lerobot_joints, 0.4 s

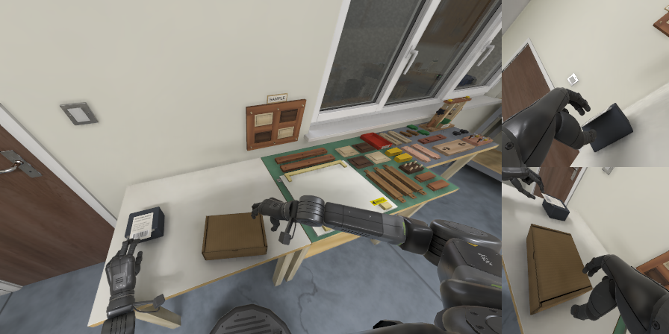R joints 41 54 -70 120 37 -43 27, 391 -113 129, 11 11 -99, 71 69 15, 67, tips 15 6 124, 23 88 125, 6 89 125, -10 40 66, -21 39 60. L joints -23 -1 21 96 -18 27 25, 383 356 83, 87 16 -47, -46 -8 -88, 37, tips 15 -21 125, 24 -73 125, 6 -73 125, -10 -40 66, -21 -39 60. Torso joints 389. Base. Camera 72 -13 708, 73 -11 -67, -15 -99 0
{"right_j1.pos": 41.2, "right_j2.pos": 53.6, "right_j3.pos": -69.6, "right_j4.pos": 120.1, "right_j5.pos": 37.1, "right_j6.pos": -43.3, "right_j7.pos": 26.9, "right_grip.pos": 70, "right_thumb_x.pos": 15.4, "right_thumb_y.pos": 5.8, "right_thumb_z.pos": 124.5, "right_index_x.pos": 23.4, "right_index_y.pos": 87.7, "right_index_z.pos": 125.4, "right_middle_x.pos": 6.2, "right_middle_y.pos": 88.6, "right_middle_z.pos": 125.2, "right_ring_x.pos": -9.7, "right_ring_y.pos": 39.9, "right_ring_z.pos": 65.9, "right_little_x.pos": -21.2, "right_little_y.pos": 38.9, "right_little_z.pos": 59.7, "left_j1.pos": -23.2, "left_j2.pos": -1.0, "left_j3.pos": 20.8, "left_j4.pos": 96.4, "left_j5.pos": -18.0, "left_j6.pos": 27.3, "left_j7.pos": 24.7, "left_grip.pos": 39, "left_thumb_x.pos": 15.1, "left_thumb_y.pos": -20.7, "left_thumb_z.pos": 124.6, "left_index_x.pos": 23.9, "left_index_y.pos": -72.7, "left_index_z.pos": 125.4, "left_middle_x.pos": 6.3, "left_middle_y.pos": -72.9, "left_middle_z.pos": 125.5, "left_ring_x.pos": -10.2, "left_ring_y.pos": -40.4, "left_ring_z.pos": 66.4, "left_little_x.pos": -21.2, "left_little_y.pos": -39.0, "left_little_z.pos": 59.8, "t1.pos": 389.3, "forward.pos": 0.0, "left.pos": 0.0, "turn_left.pos": 0.0}

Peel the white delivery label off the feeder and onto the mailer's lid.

{"right_j1.pos": 41.2, "right_j2.pos": 53.6, "right_j3.pos": -69.6, "right_j4.pos": 120.1, "right_j5.pos": 37.2, "right_j6.pos": -43.2, "right_j7.pos": 26.9, "right_grip.pos": 70, "right_thumb_x.pos": 15.4, "right_thumb_y.pos": 5.7, "right_thumb_z.pos": 124.5, "right_index_x.pos": 23.4, "right_index_y.pos": 87.9, "right_index_z.pos": 125.4, "right_middle_x.pos": 5.8, "right_middle_y.pos": 88.9, "right_middle_z.pos": 125.2, "right_ring_x.pos": -9.8, "right_ring_y.pos": 39.9, "right_ring_z.pos": 65.9, "right_little_x.pos": -21.0, "right_little_y.pos": 38.8, "right_little_z.pos": 59.8, "left_j1.pos": -22.6, "left_j2.pos": -0.8, "left_j3.pos": 20.6, "left_j4.pos": 95.9, "left_j5.pos": -17.9, "left_j6.pos": 26.9, "left_j7.pos": 24.5, "left_grip.pos": 39, "left_thumb_x.pos": 15.2, "left_thumb_y.pos": -20.5, "left_thumb_z.pos": 124.7, "left_index_x.pos": 23.7, "left_index_y.pos": -72.6, "left_index_z.pos": 125.6, "left_middle_x.pos": 6.3, "left_middle_y.pos": -73.1, "left_middle_z.pos": 125.6, "left_ring_x.pos": -9.7, "left_ring_y.pos": -40.4, "left_ring_z.pos": 66.1, "left_little_x.pos": -20.9, "left_little_y.pos": -39.0, "left_little_z.pos": 59.9, "t1.pos": 389.2, "forward.pos": 0.0, "left.pos": 0.1, "turn_left.pos": 0.0}
